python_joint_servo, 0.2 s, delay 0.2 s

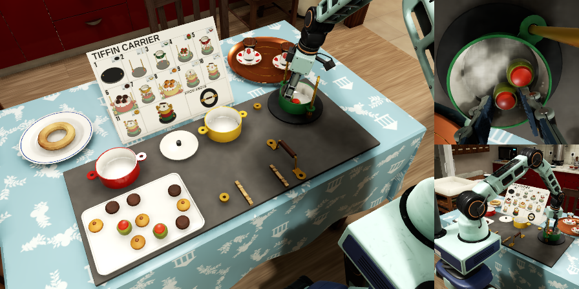R joints 16 56 3 81 9 37 -67, 627 -110 68, 13 12 -99, -71 70 -1, 41. Torso joints 392. Base. Camera -50 495 829, 58 -28 -76, -46 -89 -2
arm.servo_j([0.284, 0.985, 0.056, 1.420, 0.162, 0.648, -1.177])
arm.gripper.move(0.041)
torso.move(0.392)
base.move(0.000, 0.000, 0.000)

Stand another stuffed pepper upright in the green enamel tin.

arm.servo_j([0.277, 0.864, 0.054, 1.463, 0.154, 0.732, -1.151])
arm.gripper.move(0.049)
